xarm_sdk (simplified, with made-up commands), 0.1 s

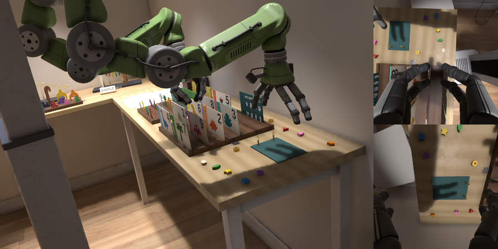R 500 -306 122, 0 0 -100, 15 99 0, 126, tips 18 -94 133, 18 94 133, -18 94 133, -18 -94 133. L 370 -65 168, -2 -34 -94, -99 14 -3, 22, tips 18 19 147, 18 -19 147, -18 -18 146, -18 18 146. Base. Camera -152 -957 454, 45 83 -34, 84 -52 -16
right.set_servo_cartesian([500.4, -306.0, 122.4, -179.7, 0.0, 171.6])
right.set_gripper_position(850)
right.move_thumb(18.4, -93.9, 133.2)
right.move_index(18.4, 94.2, 133.4)
right.move_middle(-18.4, 94.2, 133.4)
right.move_ring(-18.4, -94.2, 133.4)
left.set_servo_cartesian([369.7, -65.5, 168.3, -178.3, -19.9, -98.5])
left.set_gripper_position(145)
left.move_thumb(18.4, 18.7, 146.8)
left.move_index(18.4, -18.9, 146.6)
left.move_middle(-18.4, -18.4, 146.1)
left.move_ring(-18.4, 18.4, 146.1)
base.move(0.0, 0.0, 0.0)

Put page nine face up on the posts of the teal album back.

right.set_servo_cartesian([500.0, -306.0, 122.6, -179.7, 0.1, 171.6])
right.move_thumb(18.4, -94.1, 133.1)
right.move_index(18.4, 94.1, 133.1)
right.move_middle(-18.4, 94.1, 133.1)
right.move_ring(-18.4, -94.0, 133.1)
left.set_servo_cartesian([369.2, -65.5, 168.6, -178.3, -19.8, -98.5])
left.set_gripper_position(148)
left.move_thumb(18.4, 18.7, 146.4)
left.move_index(18.4, -18.7, 146.2)
left.move_middle(-18.4, -18.7, 146.2)
left.move_ring(-18.4, 18.7, 146.2)
base.move(20.1, 37.6, -0.4)
